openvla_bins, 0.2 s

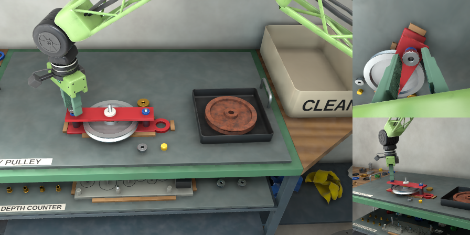R -285 -21 1015, -4 73 68, -69 -51 51, 36. Camera 775, 4 -73 -68

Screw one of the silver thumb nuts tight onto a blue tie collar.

128 128 128 131 81 86 88
